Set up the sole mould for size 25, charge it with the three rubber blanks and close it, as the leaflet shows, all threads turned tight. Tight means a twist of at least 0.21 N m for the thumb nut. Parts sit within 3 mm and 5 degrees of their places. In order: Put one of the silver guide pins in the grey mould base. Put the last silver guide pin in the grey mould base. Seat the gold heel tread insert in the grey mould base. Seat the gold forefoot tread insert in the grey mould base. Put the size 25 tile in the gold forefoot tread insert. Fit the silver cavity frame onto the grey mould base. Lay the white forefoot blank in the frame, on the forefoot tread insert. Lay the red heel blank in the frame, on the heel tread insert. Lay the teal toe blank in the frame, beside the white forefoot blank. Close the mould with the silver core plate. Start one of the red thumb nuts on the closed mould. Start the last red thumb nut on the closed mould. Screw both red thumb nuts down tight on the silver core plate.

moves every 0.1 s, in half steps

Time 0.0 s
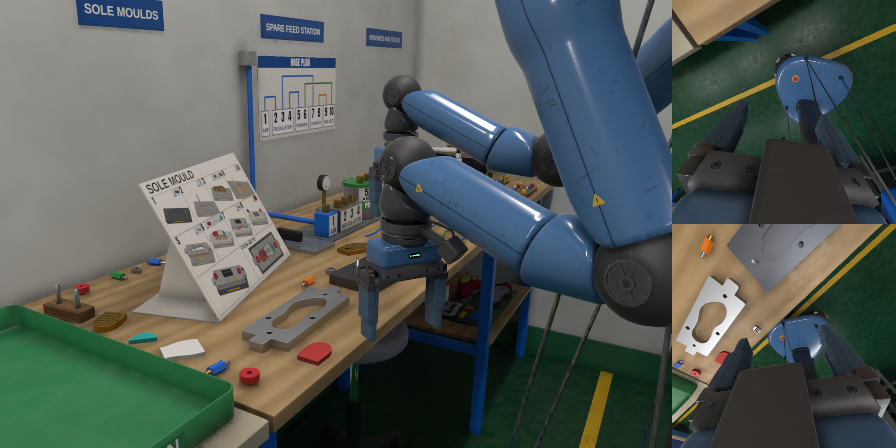C516 R531573532500600500591500541094e593537487 L522591434500600500591500541094e570545371

L500500500500500500497
L496500507
L490502521502500501489
L483504543502498501500
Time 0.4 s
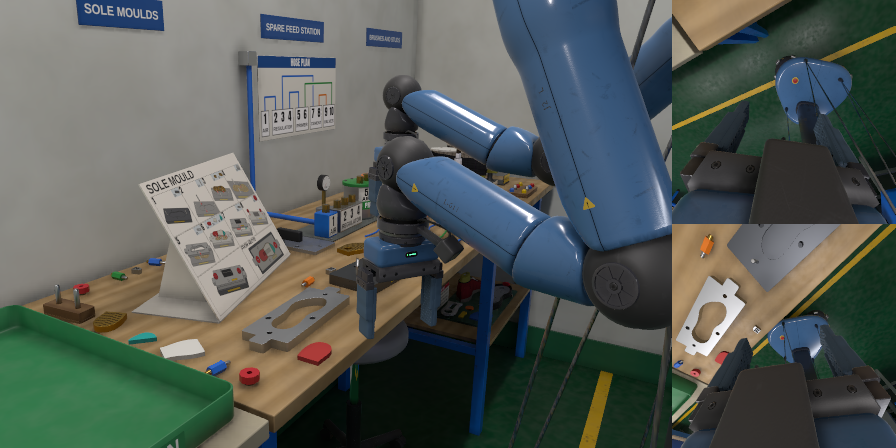C516 R531573531500600500591500541094e593537487 L521591437499600501591500542084e568547372

L472508565502498501481
L459508580503498500500
L447508586504496501490
L434506567506496502500
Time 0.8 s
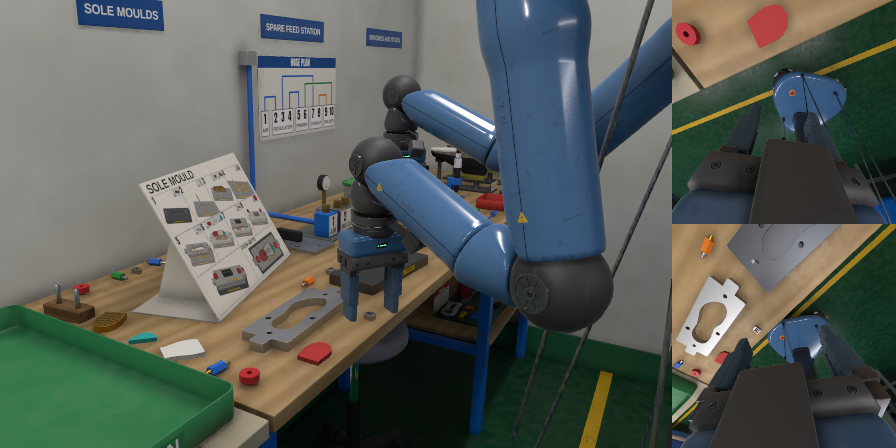C516 R531573532500600500591500541094e593537487 L511593454499600503590500544061e556555386

L418504539507496504489
L404500506507496504500
L393496478509498505490
L386494465508498506500
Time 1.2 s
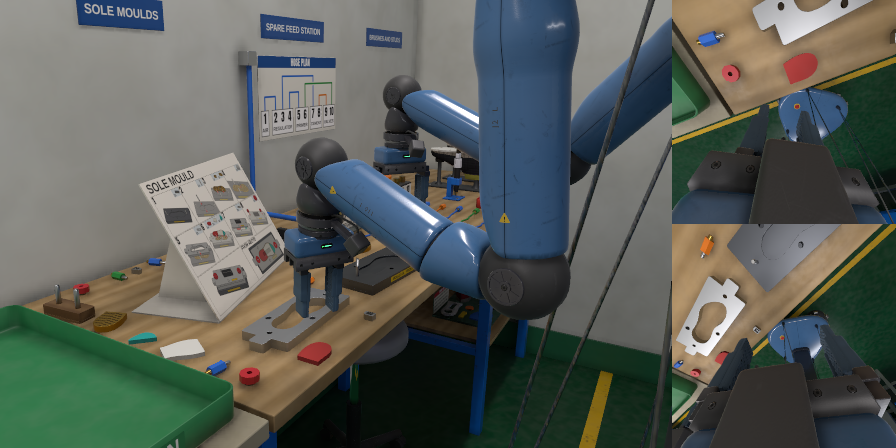C516 R531573532500600500591500541094e593537487 L489593454496600509589499546040e551557400

L386496459506498505495
L385496456506498505500
L387498455506498505500
L389500449505498504500
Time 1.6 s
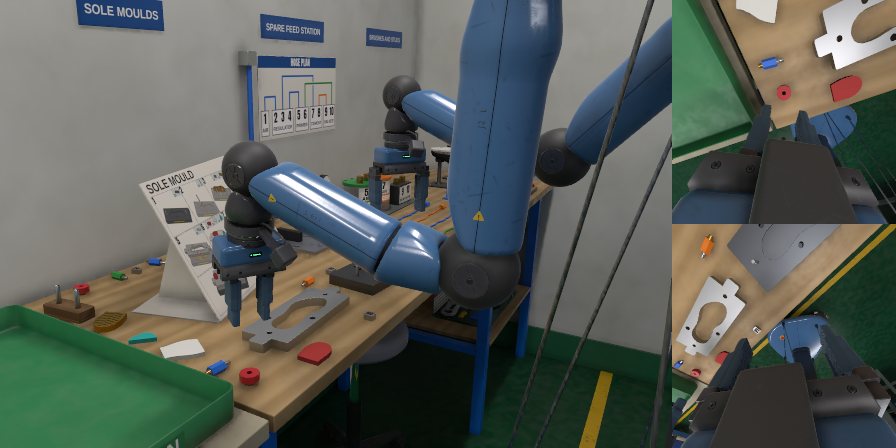C516 R531573532500600500591500541094e593537487 L464593445493599514588499547035e541558408

L393502441505500504500
L395502438
L395502438502502504500
L401502443502502504500
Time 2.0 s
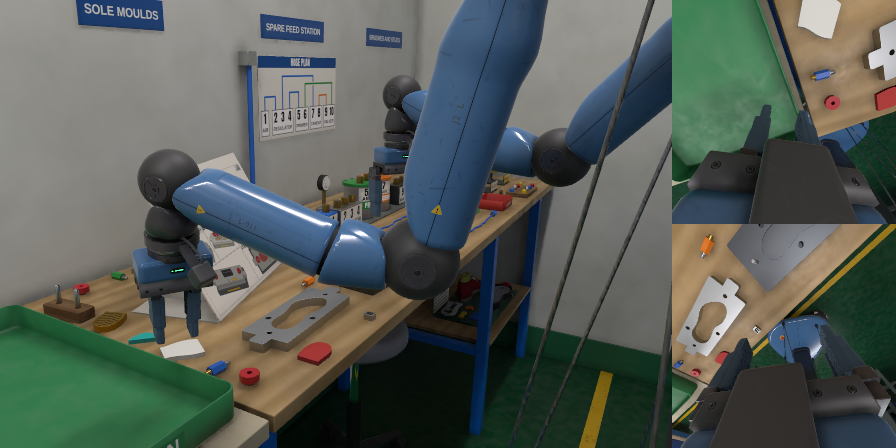C516 R531573532500600500591500541094e593537487 L440593432492598517589499546035e524556411

L415504449
L436502462502500501500
L458500475
L479500485500500503500
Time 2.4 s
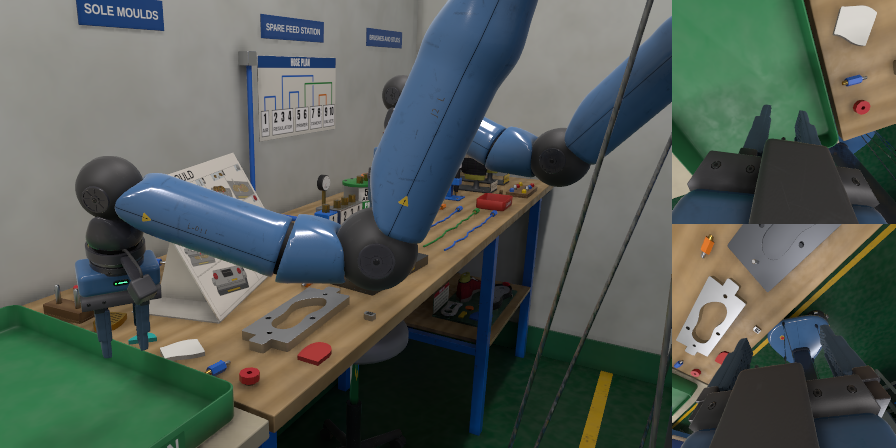C516 R531573532500600500591500541094e593537487 L427594425491598518589499546035e511553410

hold
hold
hold
L500500500
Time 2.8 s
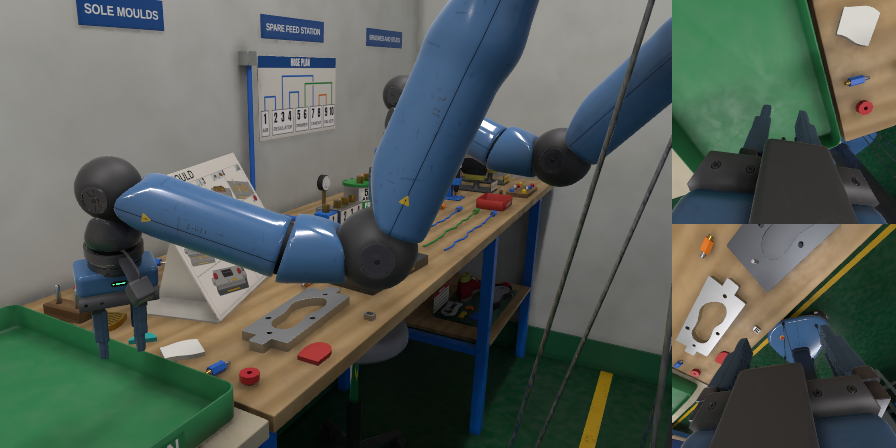C516 R531573532500600500591500541094e593537487 L427594424491598518589500546035e511553410

R500494500 L500494500
R500480500e500482500 L500480500e499482502
R500466500e500464500 L500468500e500464500
R501464498e501460498 L500464500e500460500
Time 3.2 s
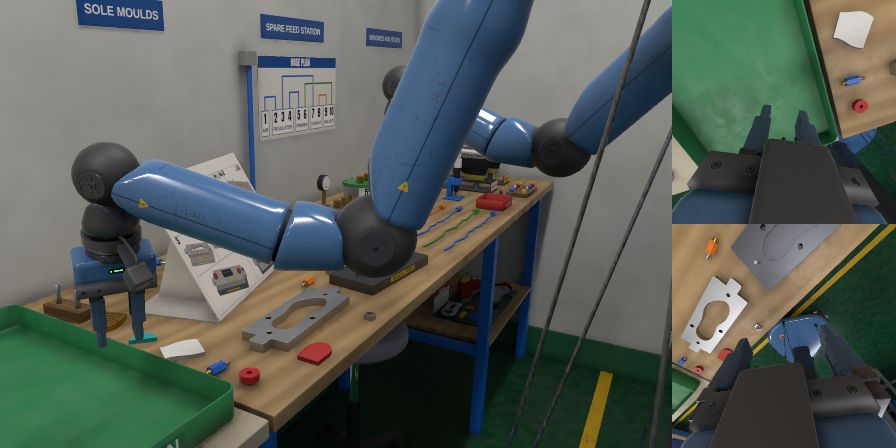C516 R531568532500600500591500541094e593533487 L427589424491598518589500546035e511549410

R503474497e501472498 L501474498e500472500
L501488498
L500498500
R499500502
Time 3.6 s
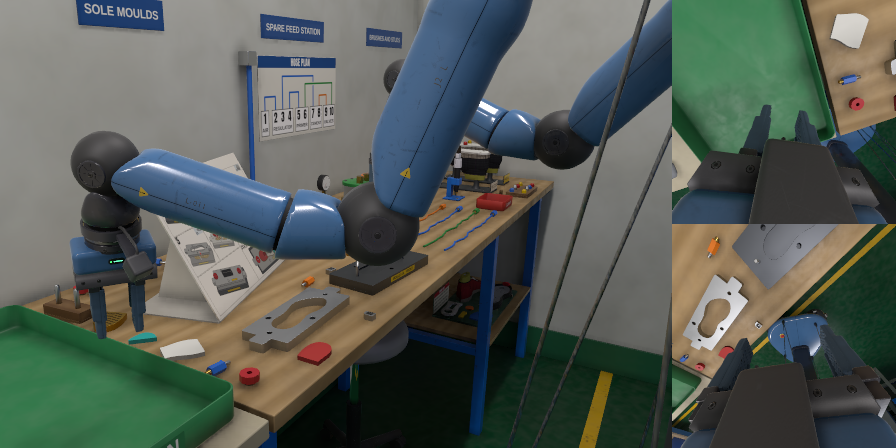C516 R531566531500600500591500541094e593530486 L427587424491598518589500546035e511545410

hold
hold
hold
B502501500
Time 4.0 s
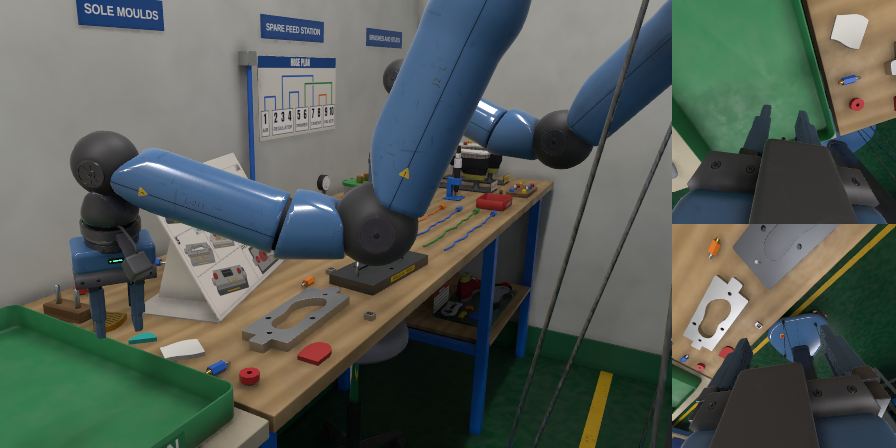C516 R531566532500600500591500541094e593530487 L427587424491598518589500546035e511545410

B506502499
B511503498
B515503497
B518505497
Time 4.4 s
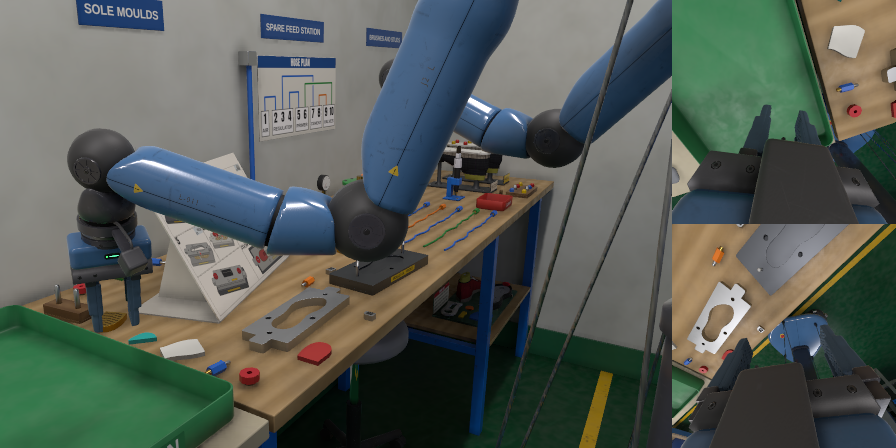C516 R528565536500600500591500541094e591530490 L424586429491598518589500546035e508545413

B522506497
B525507496
B527507495
B530508495
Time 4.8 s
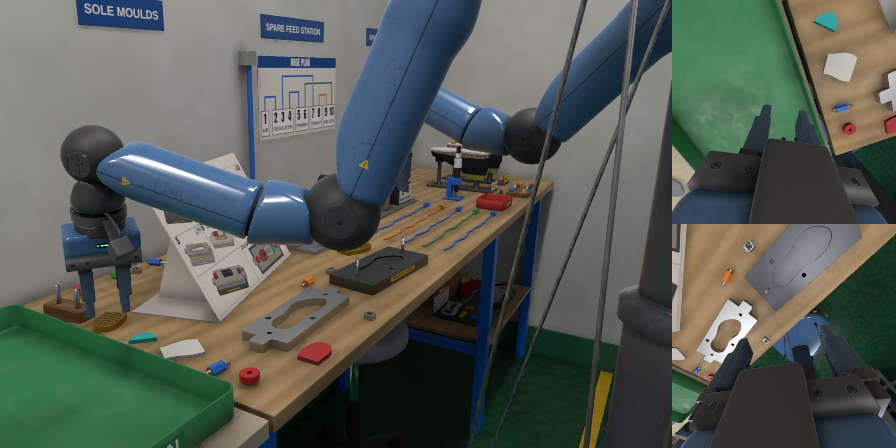C516 R522566546500600500592500540094e584530499 L416586441491598518590500544035e501545423

B532508495
B534509494
B535509494
B536509494
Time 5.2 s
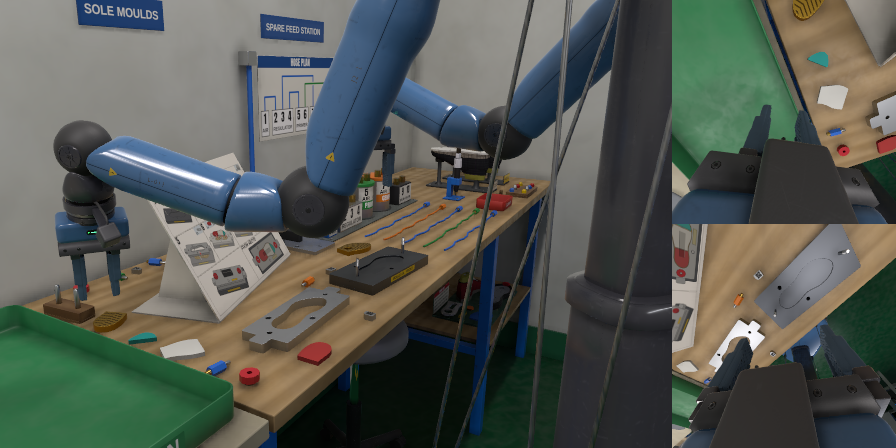C516 R515566560500600500592500538094e576530511 L407586456491598518590500543035e491545437

B536509494
B536510494
B536510494
B535509494
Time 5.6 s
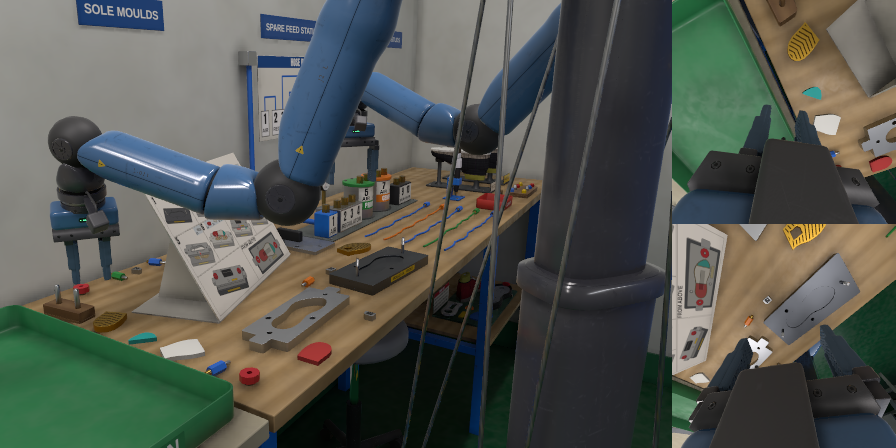C516 R507566574500600500593500536094e568530524 L397586473492598518591500541035e481545452

B533508495
B531508495
B529508495
B527507495
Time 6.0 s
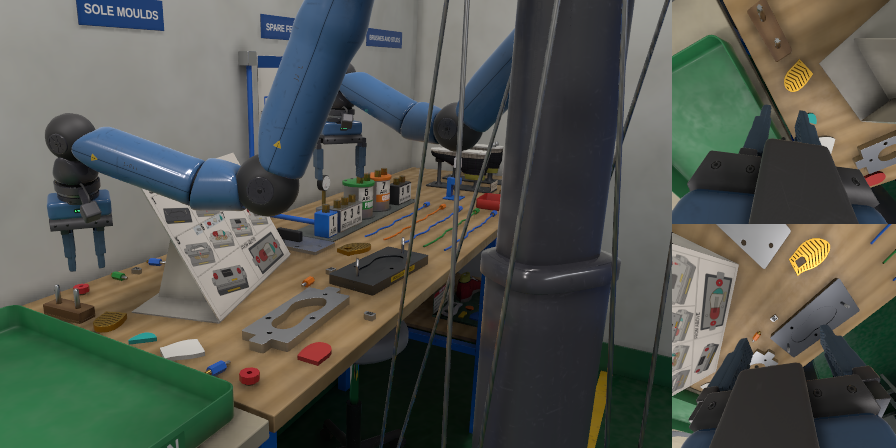C516 R501566587500600500594500535094e560530536 L389587487492598518592500540035e473545465

B524506496
B520505497
B516505498
B513504498
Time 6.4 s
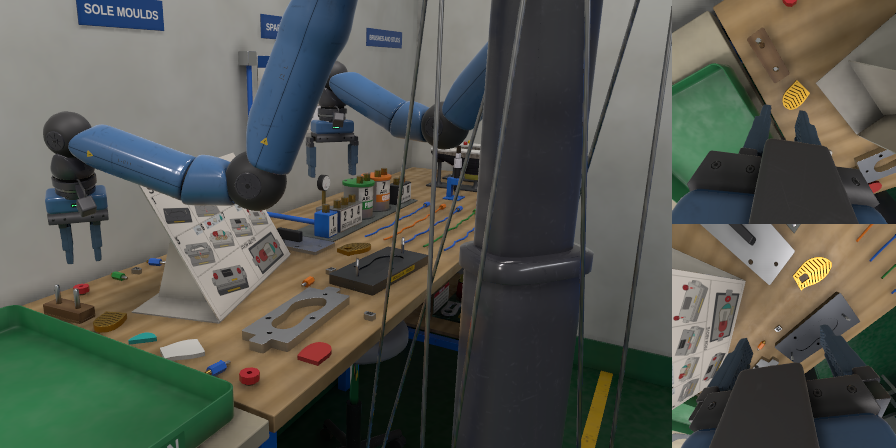C516 R497566595500600500594500534094e555530544 L384587496492598518592500539035e467545474

B509502498
B505501499
hold
hold
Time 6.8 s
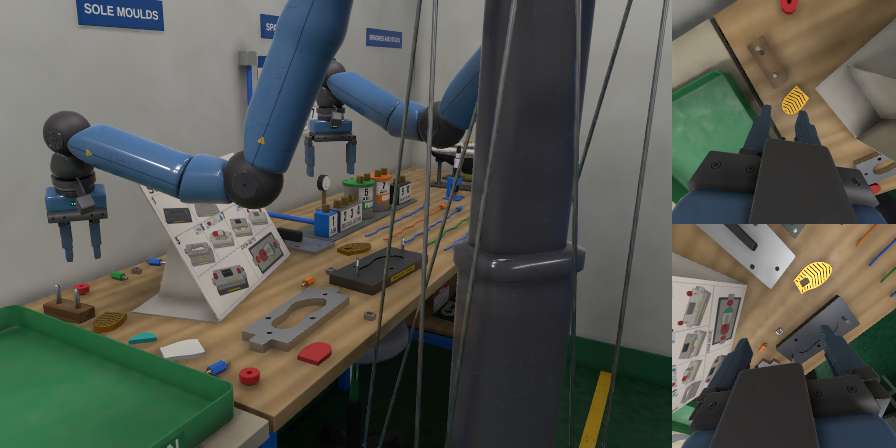C516 R496566596500600500594500534094e554530546 L383587498492598519592500539035e466545476

hold
hold
hold
hold
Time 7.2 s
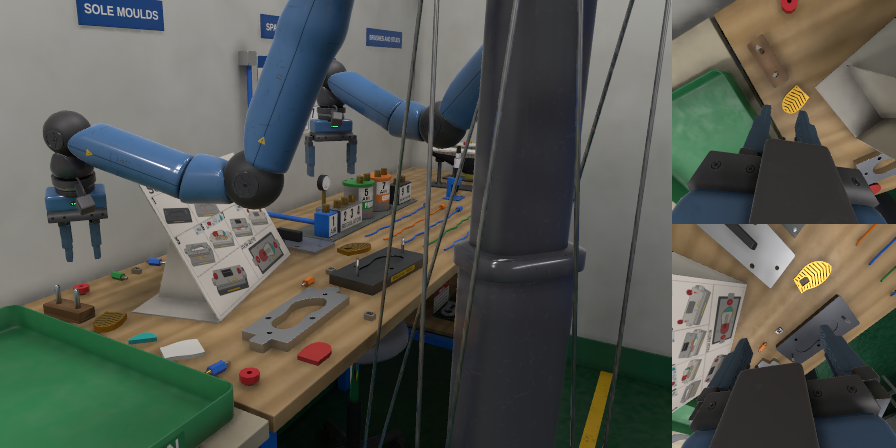C516 R496566596500600500594500534094e554530546 L384586498492598519592500539035e466545476

L494508505497500498500
L488518511492502497500
L477532518488504496500
L470544525485504494500
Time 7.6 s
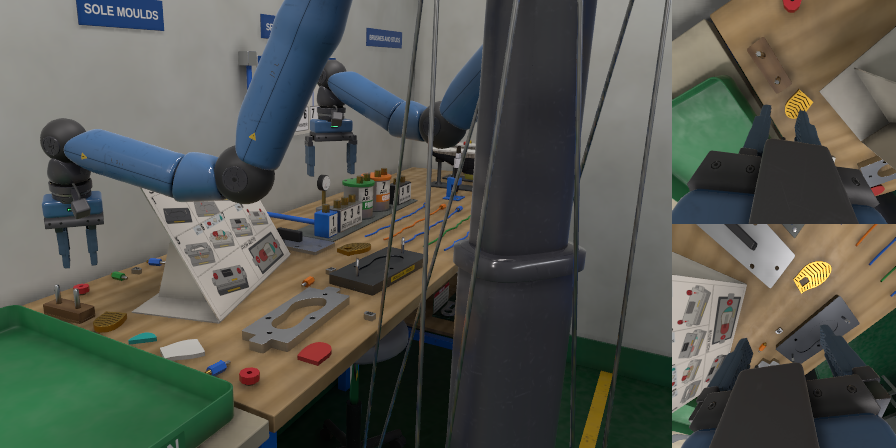C516 R496566596500600500594500534094e554530546 L380592501495599512593500537035e462544478

L466550527483504493500
L466548527483504493500
L475536522486502495500
L486522512491500499500
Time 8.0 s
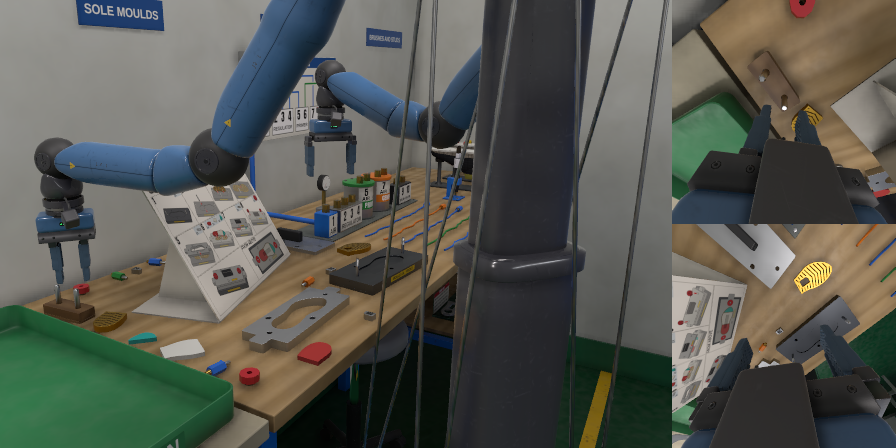C516 R496566596500600500594500534094e554530546 L374601506500600501594499535035e451538484

L495510504497500500500
hold
hold
hold
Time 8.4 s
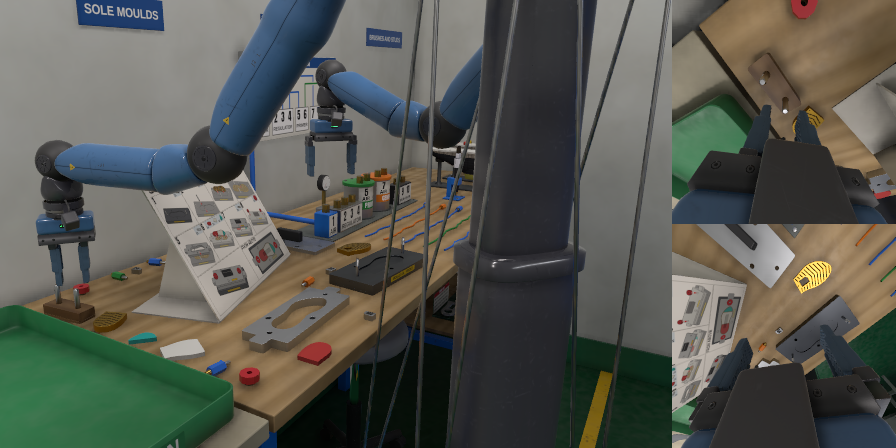C516 R496566596500600500594500534094e554530546 L373602506500600500594500535035e450537485

L502508501
L504520501
L504530501
L504534501
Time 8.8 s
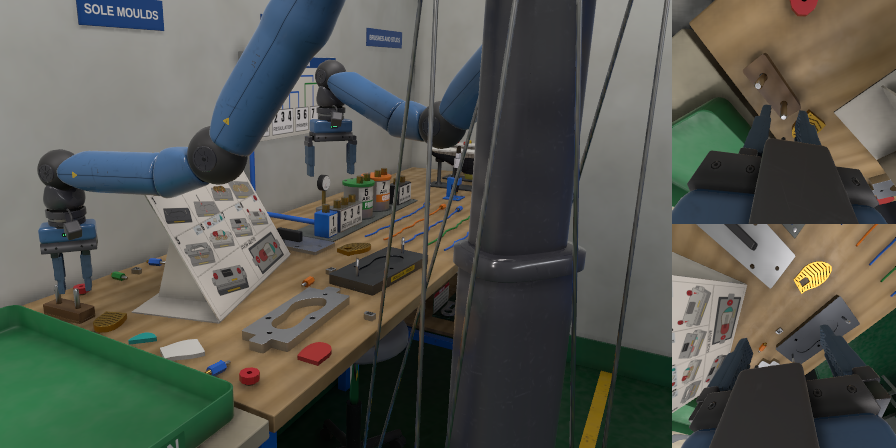C516 R496566596500600500594500534094e554530546 L374607507500600500594500535035e450537485

L502528501
L500520500
L500510500
hold
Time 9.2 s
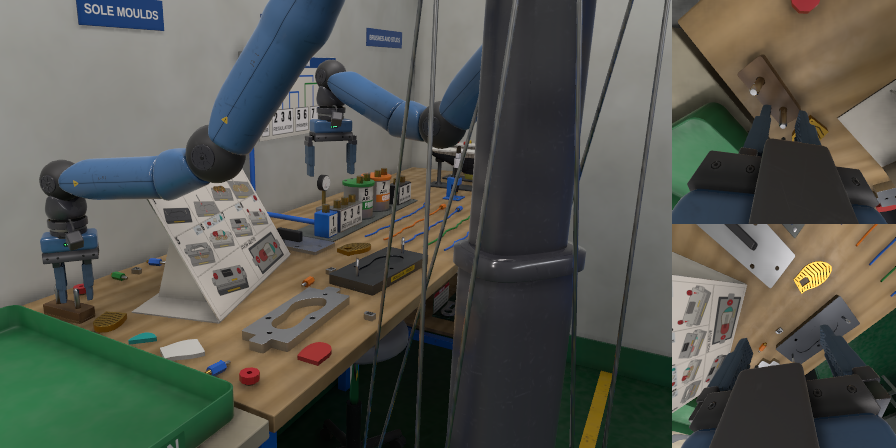C516 R496566596500600500594500534094e554530546 L374611507500600500594500535035e449536485

hold
L501498498500500500465
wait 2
L500500500
hold
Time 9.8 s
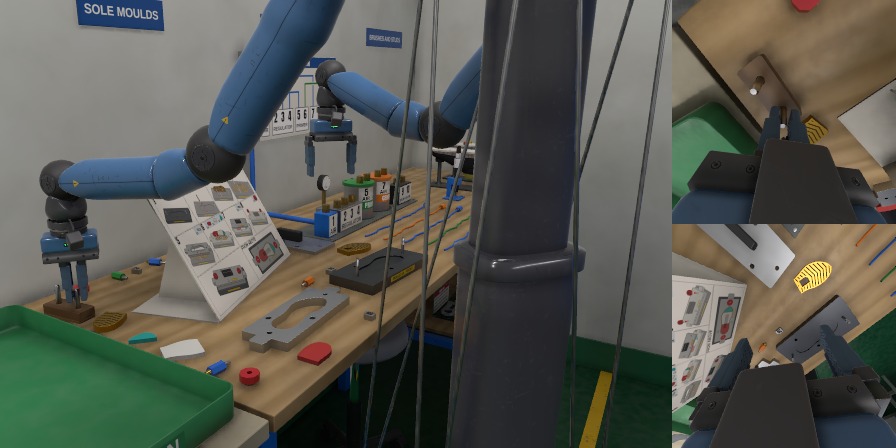C516 R496566596500600500594500534094e554530546 L374611506500600500594500535009e450537485

hold
hold
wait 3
R498498510 L500492500
R492496521 L500482500
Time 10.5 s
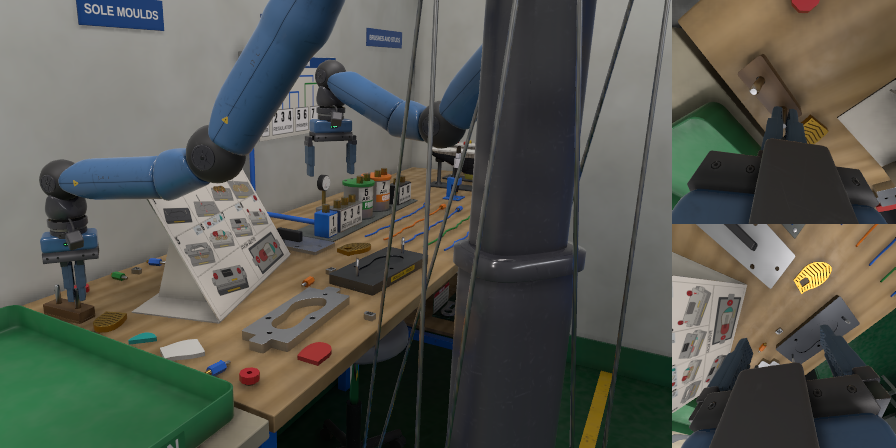C516 R496566596500600500594500534094e554529547 L374611507500600500594500535009e450537485

R486494541 L502466501
R479494558 L502450501
R474492575500502500500 L504432505500502503500
R470490584 L509418511504502505500
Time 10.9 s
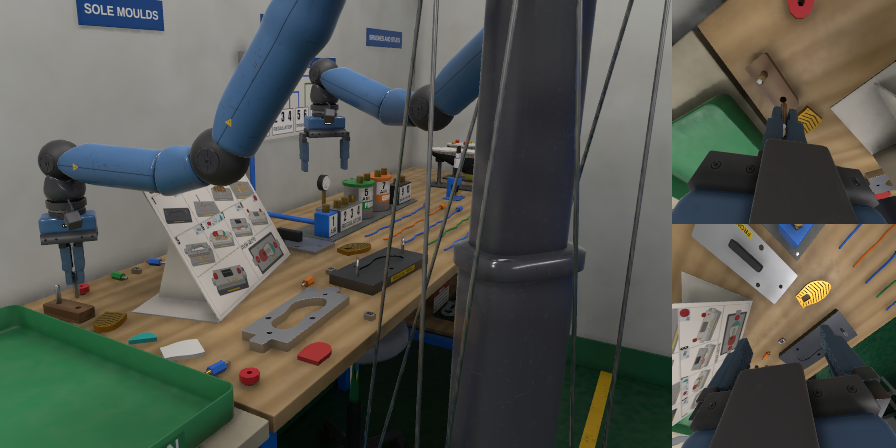C516 R492565607500600500594500534094e548520555 L374602507499600500594500535009e452538485

R471488580 L517408522508504510500
R477490567 L521402532510506514500
R484492547502502501500 L528398540513506516500
R490494528 L535394547518506520500
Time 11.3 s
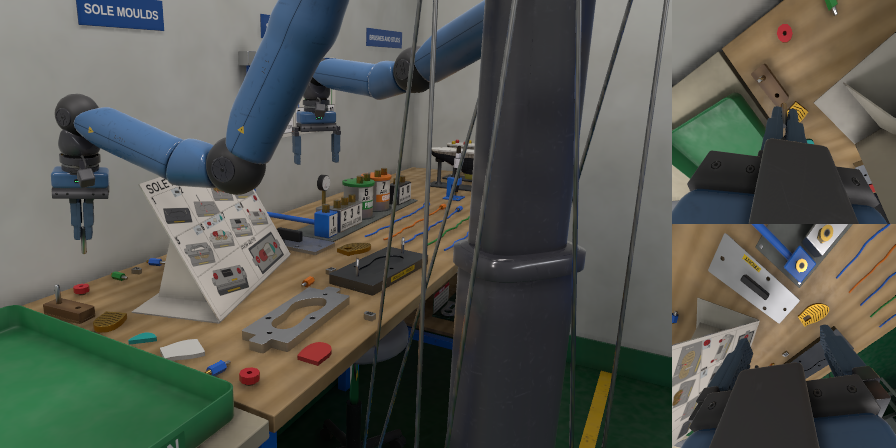C516 R487563623501600499595500533094e542501567 L378582512490599506595507532009e459542485

R496496512 L538396554519506521500
R499498504 L539402556518504520500
L540412565516504516500
L541424578515502513500
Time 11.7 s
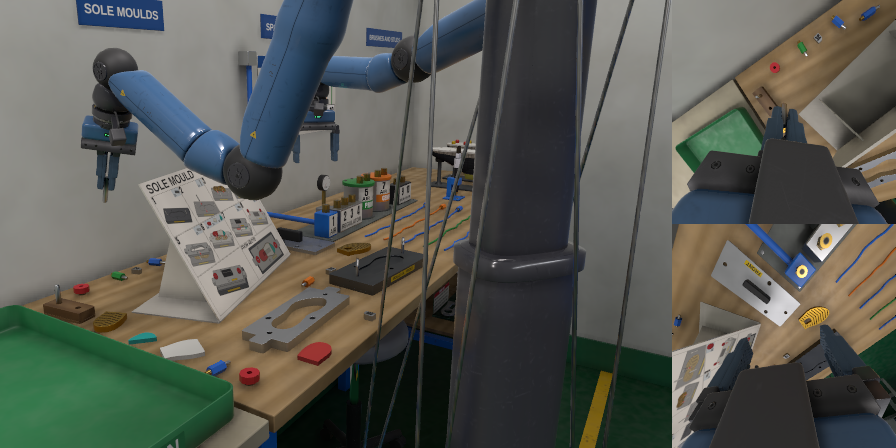C516 R486562625500600500595500532094e541497568 L386559524475595520594518530009e465544486

L542438590514500508500
L543450599512500504500
L547460604510500502500
L551468602512498501500
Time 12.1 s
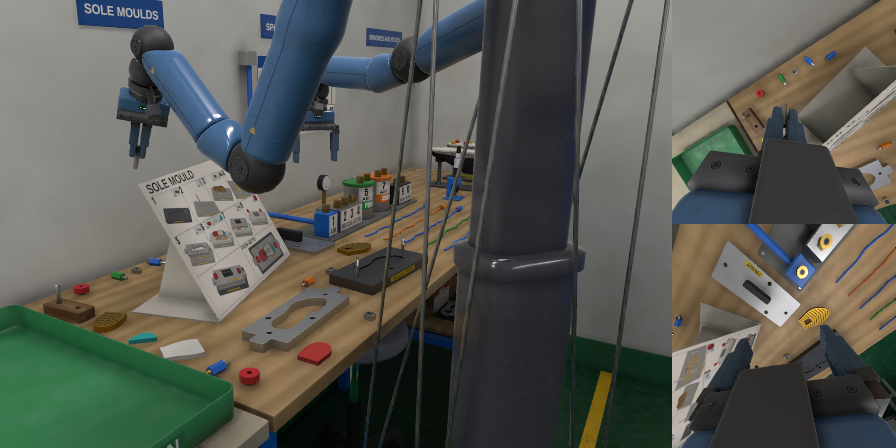C516 R485563626500600500595500532094e541498568 L397546548470591529593520532009e466542494

L563476591511498498500
L577484579511498495500
L591494562512498494500
L603502548511496491500
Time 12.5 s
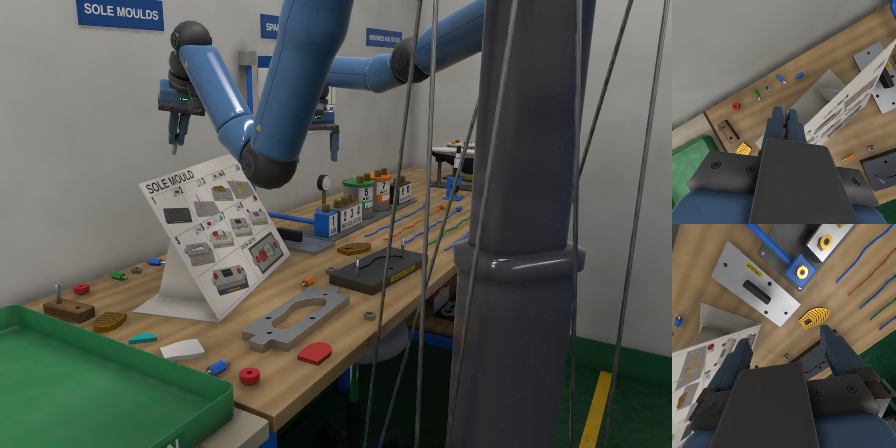C516 R485563626500600500595500532094e541498568 L414542565472589536592515535009e471543500

L612508539512496489500
L618512534511496488500
L619512532511498488500
L617514531511498491500
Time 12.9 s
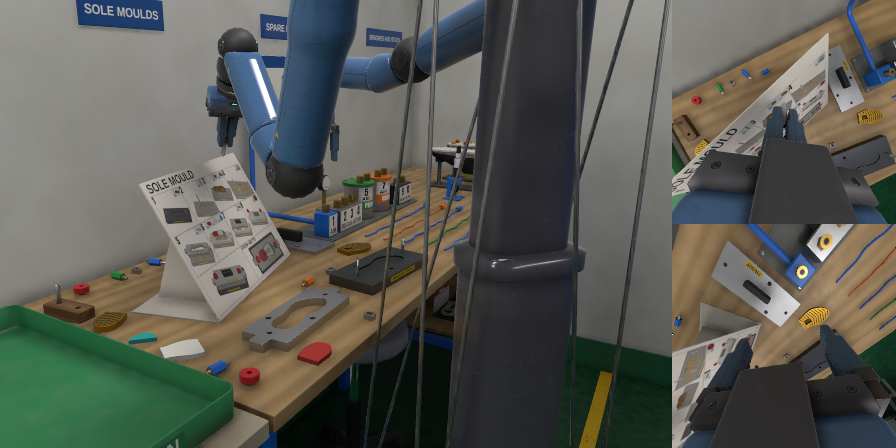C516 R486562626500600500595500532094e541498568 L439544574477587543592505539009e482546497

L616520526509498491500
L614526519505498489500
L611536509498500489500
L609546498491502491500
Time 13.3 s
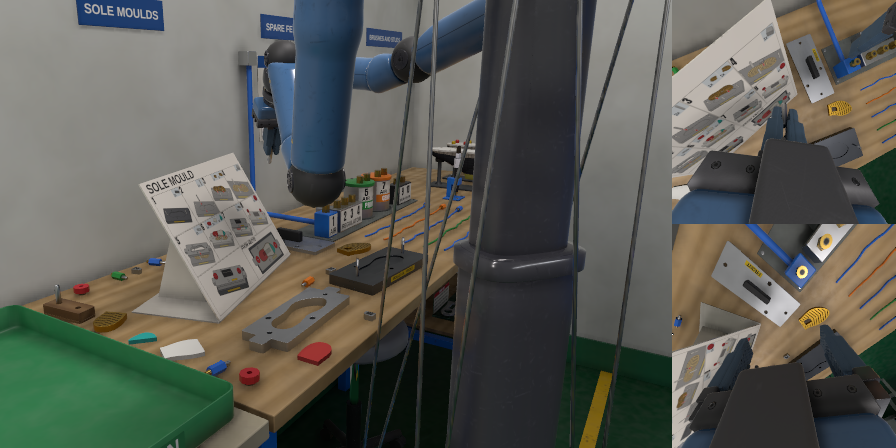C516 R486562626500600500595500532094e541498568 L465550578483588545591497541009e491549491

L604556488486504492500
L603564479481504492500
L603568475477504491500
L603568475477506491500
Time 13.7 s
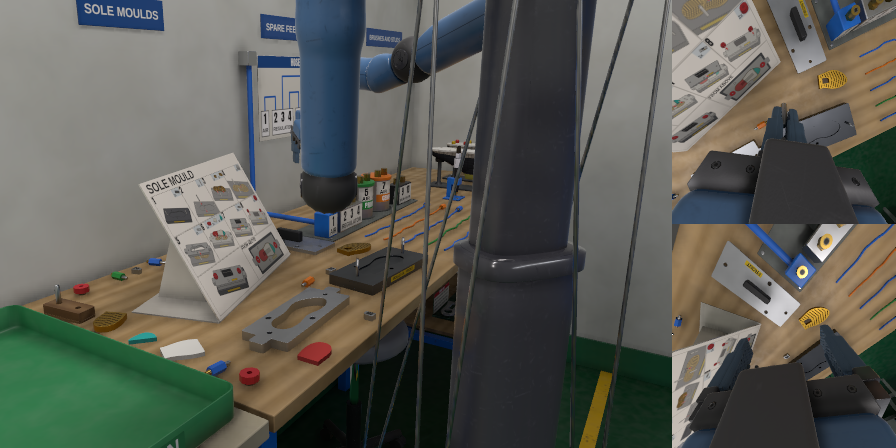C516 R486562626500600500595500532094e541498568 L488564574488594533592498539009e496550486

L602568476477506491500
L600566475479504492500
L600566475479504492500
L600566475479506492500
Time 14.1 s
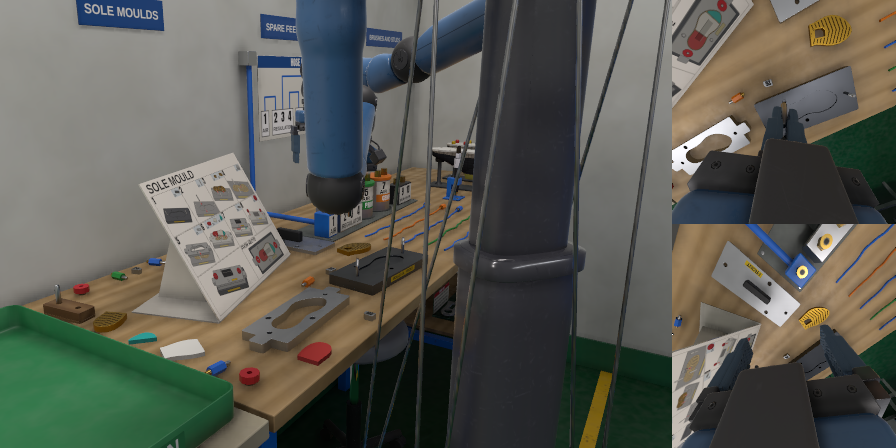C516 R486563626500600500595500532094e541498568 L510579569494598517593499536009e499550485

L595560479479506492500
L584554481480504493500
L566548486485504494500
L549540490491504496500
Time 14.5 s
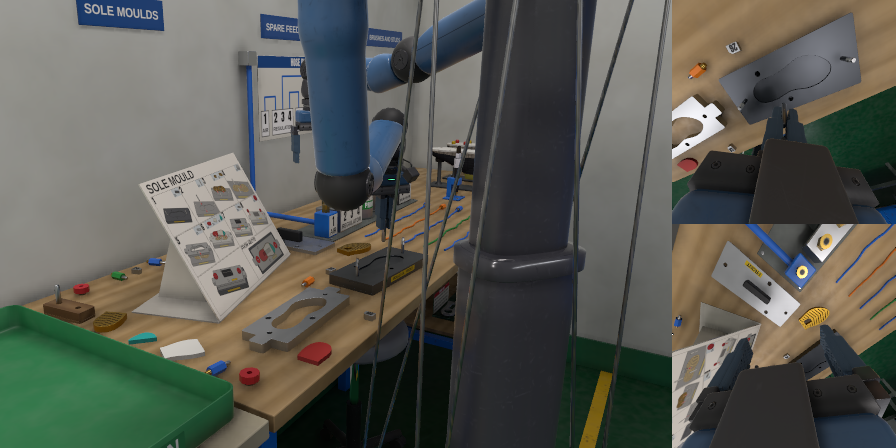C516 R486562626500600500595500532094e541498568 L529592565498600503594501533009e503549489

L527536492494502498500
L510536497
L503534500
L500532500
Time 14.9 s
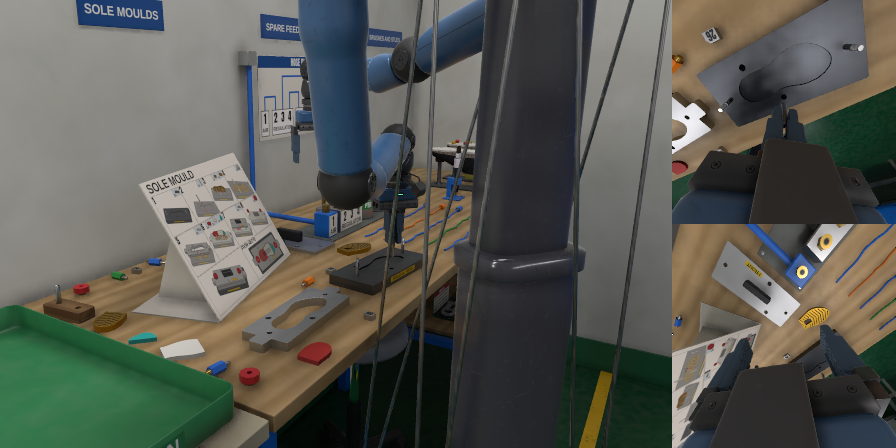C516 R486562626500600500595500532094e541498568 L532600564499600500595501532009e504549490

L500526500
L500516500
L500508500
hold
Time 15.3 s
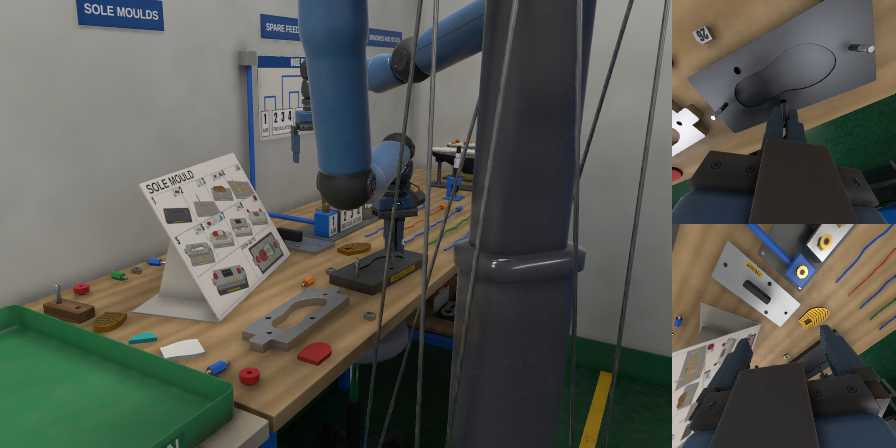C516 R486563626500600500595500532094e541498568 L532604564499600500595501532009e504549489

hold
hold
hold
L500502500500500497500
L500506500
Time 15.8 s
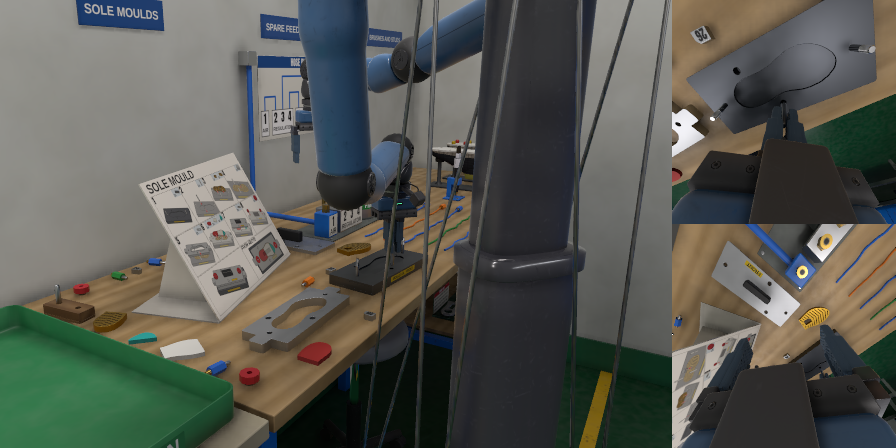C516 R486562626500600500595500532094e541498568 L532605564500600500595500532009e503549489

L500508497
L500508497
L500510500
L500510500
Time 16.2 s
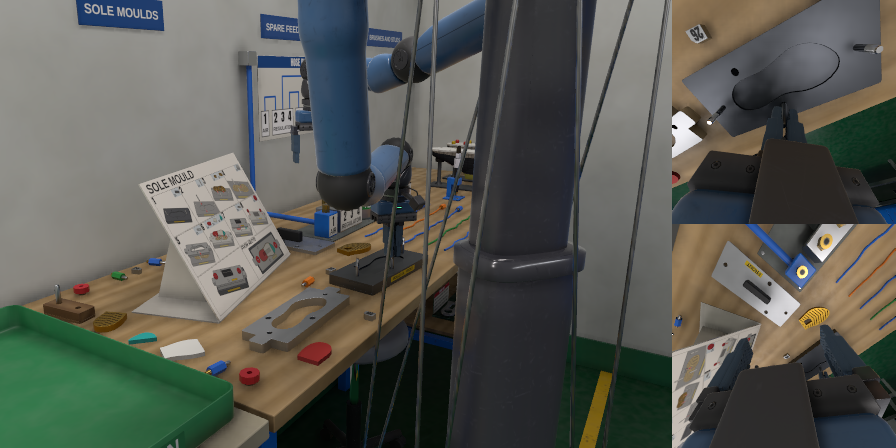C516 R486562626500600500595500532094e541498568 L532607564500600500595500532009e503549489

L500508500
L500508500
L500508500
L500508500
